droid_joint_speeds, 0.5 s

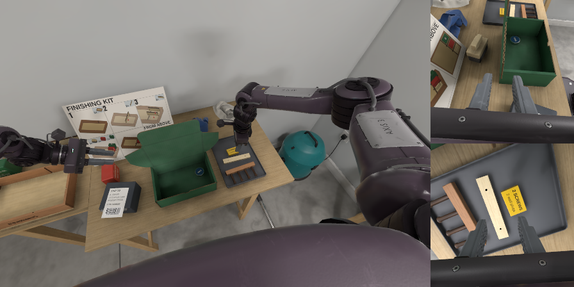R joints 80 35 -108 72 -62 0 49, 551 -230 908, 3 3 -100, 98 -19 2, 42. L joints 65 58 -79 65 -63 47 14, 538 272 1020, 6 -82 -57, -100 -7 0, 28. Torso joints 865. Camera 128 -18 1566, 56 -14 -81, -25 -97 0

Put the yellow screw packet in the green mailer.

[-0.06, -0.34, -0.19, -0.58, 0.07, 0.25, -0.69, 0.61, -0.01, 0.01, 0.01, 0.02, 0.00, -0.01, 0.01, 0.75, 0.000]
